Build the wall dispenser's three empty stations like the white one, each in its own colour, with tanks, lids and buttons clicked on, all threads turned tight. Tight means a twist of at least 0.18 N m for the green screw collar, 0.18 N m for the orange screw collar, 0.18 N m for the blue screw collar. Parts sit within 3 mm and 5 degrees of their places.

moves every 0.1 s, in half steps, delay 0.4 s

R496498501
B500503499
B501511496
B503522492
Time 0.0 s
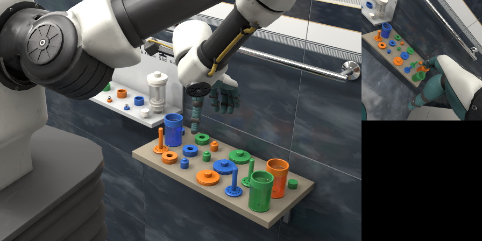C527 R521617483500600500548500588096t515488623i521606624m504606625r487607622l472604602e541515409

B504532489
R489496509 B505542486
B507550483
B508557480
B508562478
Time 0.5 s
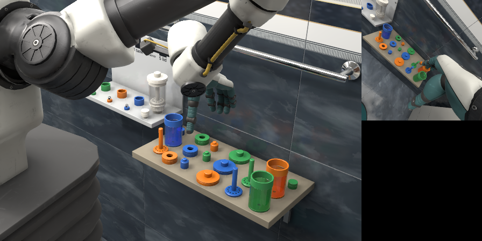C527 R517617484499600501550500587096t515488623i521606624m504606625r487607622l472604602e537515411

B508565477
B509566477
B509566477
R500498503 B509563478
B508559479
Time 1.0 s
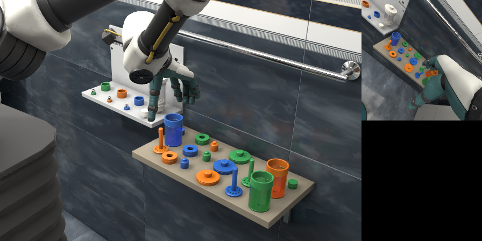C527 R496617497500600500555500583096t515488623i521606624m504606625r487607622l472604602e513515421

B507552482
B505544484
B504536487
B503526491
B502516495
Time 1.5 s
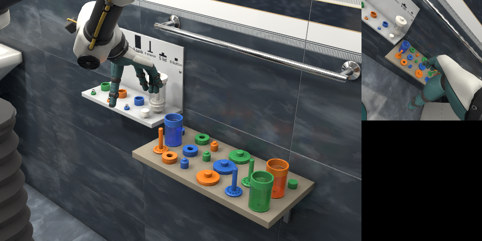C527 R475617512500600500562500578096t515488623i521606624m504606625r487607622l472604602e485516433

hold
hold
hold
hold
hold
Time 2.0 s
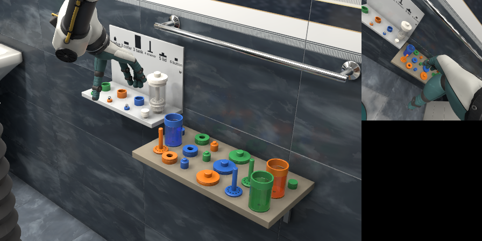C527 R466617519500600500565500576096t515488623i521606624m504606625r487607622l472604602e471516441

hold
hold
hold
hold
hold
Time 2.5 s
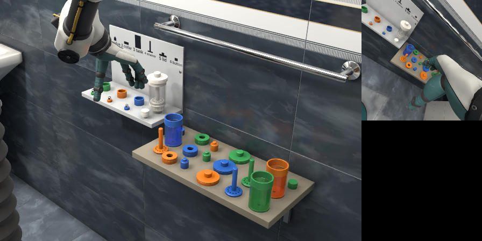C527 R467617518500600500565500576096t515488623i521606624m504606625r487607622l472604602e471516442

hold
R501494502500500497500
R508490501502502496500
R518486501504502495500
R527484499504504495500
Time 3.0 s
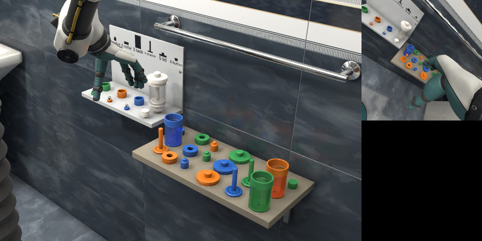C527 R466617519500600500565500576096t515488623i521606624m504606625r487607622l472604602e471516442

R535480496504504492500
R541476494504506489500
R545474490505506486500
R549474488505508486500
R553474484505508486500
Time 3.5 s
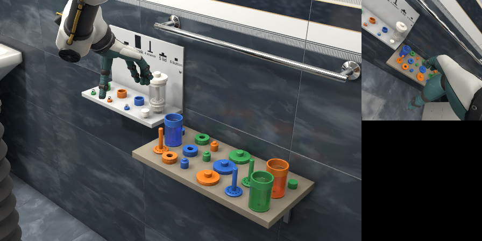C527 R470615518503600502566497575096t515488623i521606624m504606625r487607622l472604602e471518438

R557474479503510488500
R558476473503510488500
R555480470501512489500
R553486467501512492500
R550490467500510493500
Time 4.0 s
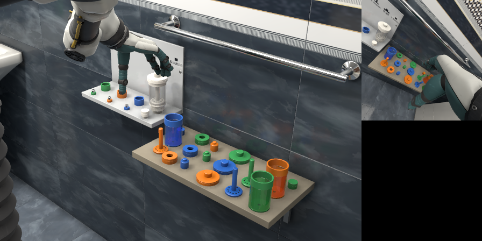C527 R484609515514599506570486570096t515488623i521606624m504606625r487607622l472604602e471526425

R546496465498510494500
R537504466496508498500
R531510468496508501500
R523516475497506502500
R517522479496504505500
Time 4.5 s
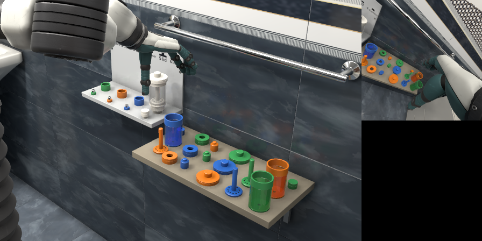C527 R497605507521598506574480564096t515488623i521606624m504606625r487607622l472604602e468544410

R510528487496500508500e476608501
R502530493495496509500e476602511
R497530500495494509500e475598519
R492530506496492511500e475590527
R488530514499492511500e476582531
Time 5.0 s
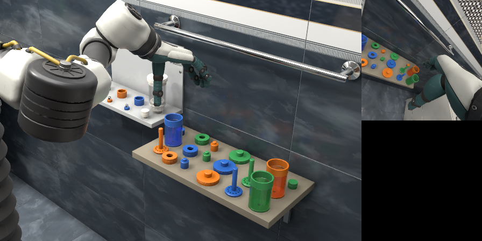C527 R505609499519598501578484560096t515488623i521606624m504606625r487607622l472604602e463569403

R483530518499490511500
R481528522499488511500
R481522522499488508500
R481518525499488508500
R481516522500488507500
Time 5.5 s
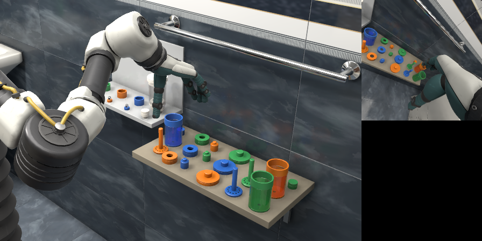C527 R504617498511599499576492564096t515488623i521606624m504606625r487607622l472604602e457593409

R483512521500488507500
R486508518501492504500
R488504517501494504500
R491502512
hold
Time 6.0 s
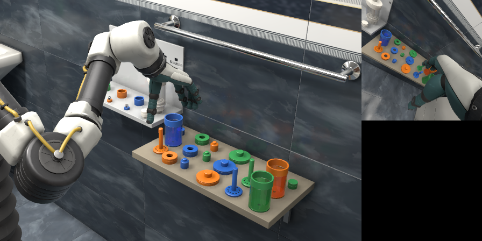C527 R499623503503600500569498572096t515488623i521606624m504606625r487607622l472604602e452608418

R497498502500498500500
hold
hold
hold
hold
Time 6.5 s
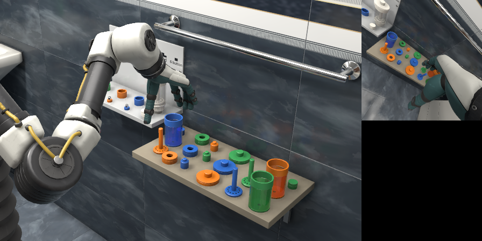C527 R497625506500600500566500575096t515488623i521606624m504606625r487607622l472604602e450612423

hold
R498496504
R496494505
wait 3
R497502502
R497514502e500512497
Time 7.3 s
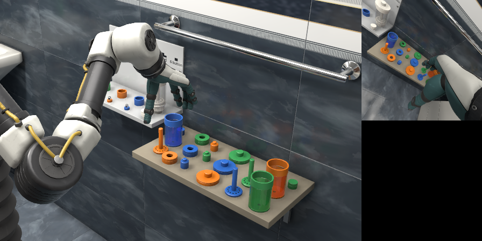C527 R497624506500600500565500576096t515488623i521606624m504606625r487607622l472604602e450612423

R498532501e502528496
R500550503e502540493
R500552503e504542492
R498546504e505538491
R497538502e509532488
R497532502e512526486
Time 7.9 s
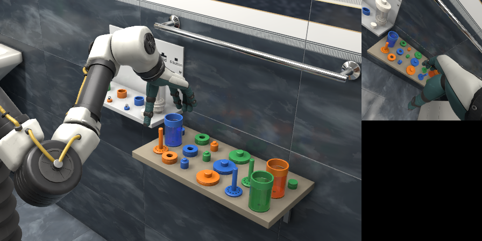C527 R497628506500600500565500576096t515488623i521606624m504606625r487607622l472604602e450615423

R498522501e521514481
R498506501e519500485
hold
hold
R497498502
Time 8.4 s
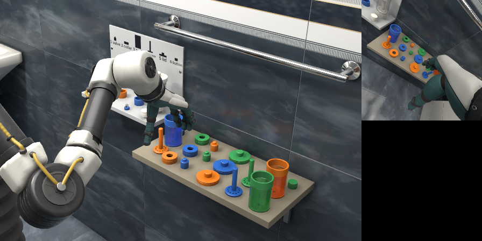C527 R497640506500600500565500576096t515488623i521606624m504606625r487607622l472604602e450625422

hold
hold
hold
Ri501500500m501500500r500484501l500495502
Ri502500500r500456492l502471507
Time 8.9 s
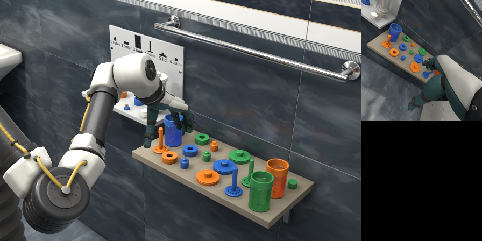C527 R497641506500600500565500576096t515488623i521606624m504606625r487607622l472604602e453626420

Rm502500500r502437465l506442492
Ri502500500r503451448l507440464
Rr503476456l505465455
Rr501496478l501492466
Rl500501488
R498498504t500503501i500496501m500496500r500501496l501500494
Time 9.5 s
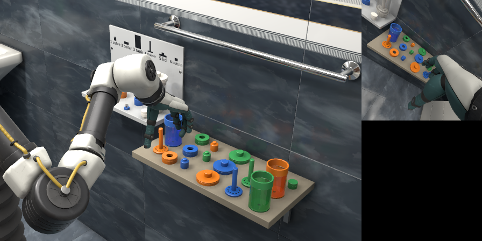C527 R497641506500600500565500576096t515488623i522605624m505606625r487576620l473587608e453626420

R510504520t500512501i500485501m500488500
R524514542499498498500m500488500l500500497
R538524569500496500500t500513500i500489500m500488500
R547532587500494500500t500511500i500490500m500488500
R553534598499492498500t500513500i500488500m500488500
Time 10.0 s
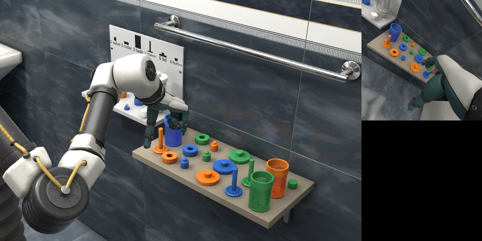C527 R497641506500600500565500576096t515488623i524605624m506606625r490540569l479539563e452626421

R553536598499492498500t500514500i500489500m500488500
R554534597500492497500t500512500i500489500m500488500
R553534593500494497500t500510500i500495500m500488500
R553534593500494497500t500503500i500494500m500495500
R555534594500494497500t500502500m500496500
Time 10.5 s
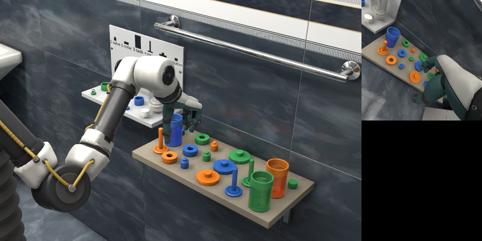C527 R507647523499600500562500578062t515507624i524584626m506586625r490540567l479539560e446641454

R549528581500494497500t500503500
R539520561t501510498i499495499m500494498r500500499l500500499
R523512533t500502500i500499500m500499500l501500500
hold
Rt499497501
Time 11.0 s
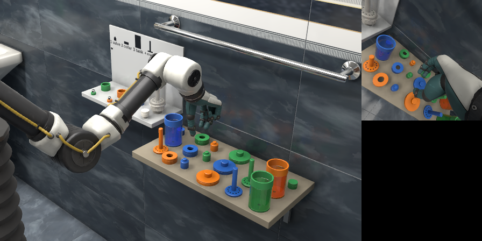C527 R520657547499600500557501582038t515519624i524572626m506573625r490540567l479539560e447634482

R498496497502500499500
hold
hold
hold
hold
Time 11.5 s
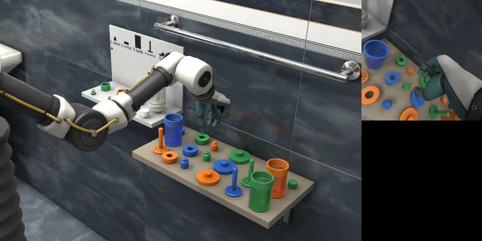C527 R526660555500600500556500583032t515523624i524570626m506570625r490540566l479539559e449628490

R498496497
hold
R498496497
hold
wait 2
R497516500
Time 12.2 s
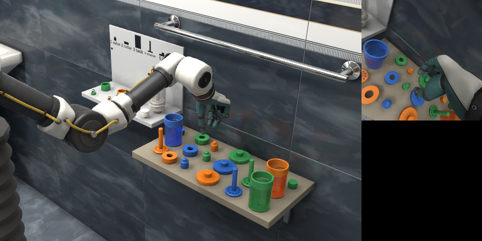C527 R526660555500600500556500583033t515523624i524570626m506571625r490540566l479539560e449628490

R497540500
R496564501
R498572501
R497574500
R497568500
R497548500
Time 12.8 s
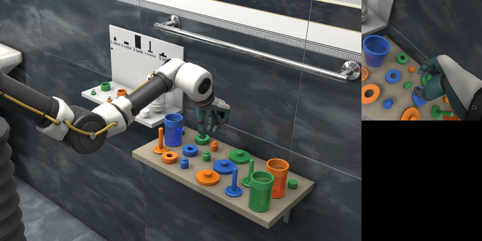C527 R526666555500600500555500583033t515523624i524570626m506571625r490540566l479539560e449629489

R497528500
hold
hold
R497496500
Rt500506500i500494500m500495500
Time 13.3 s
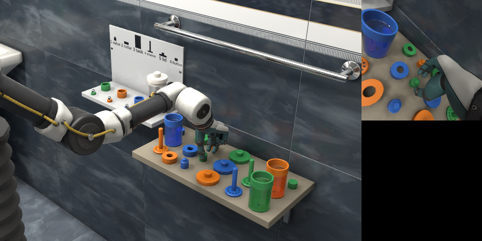C527 R526682555500600500556500583033t515523624i524570626m506571625r490540566l479539560e448630490

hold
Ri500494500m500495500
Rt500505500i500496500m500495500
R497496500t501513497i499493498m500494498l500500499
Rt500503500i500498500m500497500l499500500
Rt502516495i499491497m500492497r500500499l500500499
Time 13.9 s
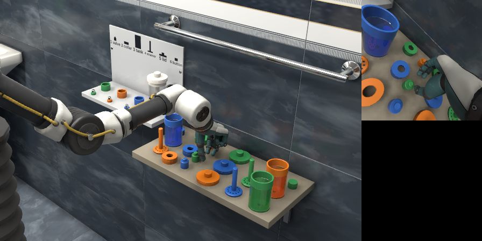C527 R526683555500600500556500583023t515527624i524565626m506566625r490540566l479539560e447630490

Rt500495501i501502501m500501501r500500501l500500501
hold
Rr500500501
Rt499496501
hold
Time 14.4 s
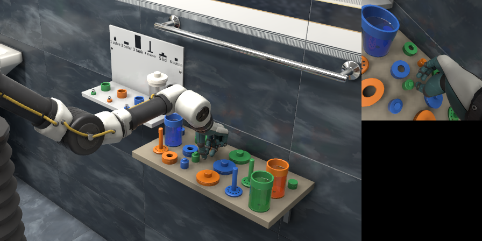C527 R526683555500600500556500583003t516540622i523558624m506559624r490540565l479539559e447630490

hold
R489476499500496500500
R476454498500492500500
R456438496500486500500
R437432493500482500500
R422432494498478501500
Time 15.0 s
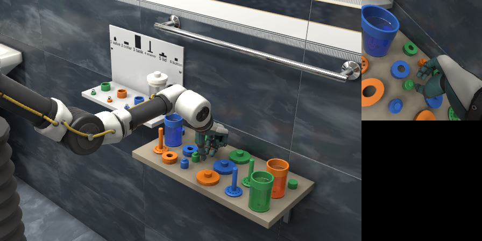C527 R526683555500600500555500583015t515531624i524562626m506562625r490540566l479539560e447630490

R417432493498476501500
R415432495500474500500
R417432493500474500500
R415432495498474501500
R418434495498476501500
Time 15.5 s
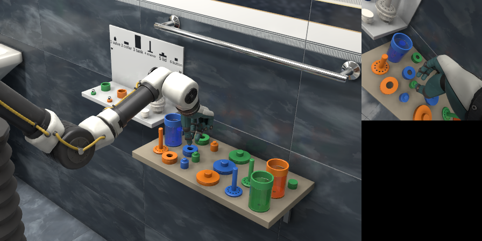C527 R515670554500600500545500589015t515531624i524562626m506562625r490540566l479539560e442636485

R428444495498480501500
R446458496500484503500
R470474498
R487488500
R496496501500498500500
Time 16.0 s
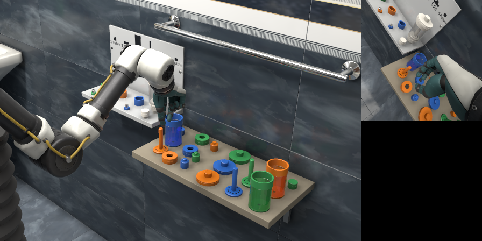C527 R493653552501600500524500597015t515531624i524562626m506562625r490540566l479539560e435641484

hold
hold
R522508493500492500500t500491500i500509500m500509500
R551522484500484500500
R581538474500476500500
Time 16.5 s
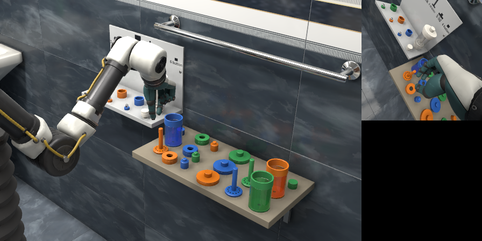C527 R488649552500600500518500598015t515531624i524562626m506562625r490540566l479539560e433641486

R588544470500472500500
R579538472502472499500
R560526479502478499500
R531512488
R509502495
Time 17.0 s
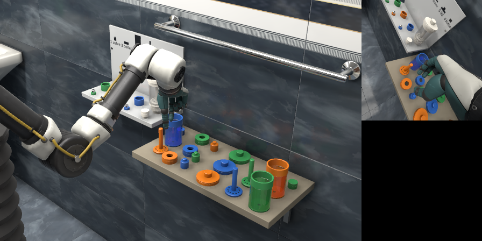C527 R499655548500600499506501600032t515523624i524570626m506571625r490540566l479539560e442639480

hold
R494498499500500500500
R497498500
hold
hold
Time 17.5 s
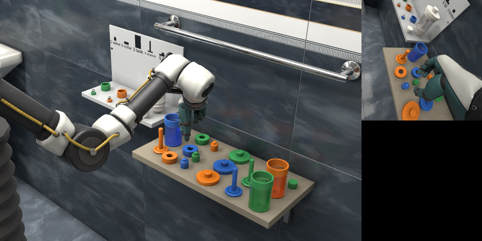C527 R510660545500600500493500600033t515523624i524571626m506571625r490540566l479539560e452632476

hold
hold
R496496501
hold
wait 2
R497516500
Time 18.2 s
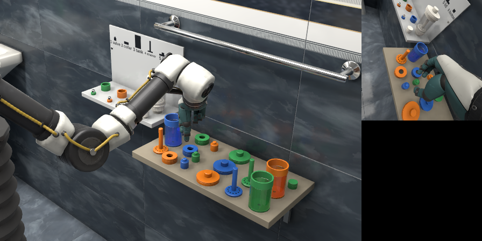C527 R510660545500600500493500600033t515523624i524571626m506571625r490540566l479539560e452632476

R497538500
R494562499
R497572500
R497574500
R497568500
R497548500
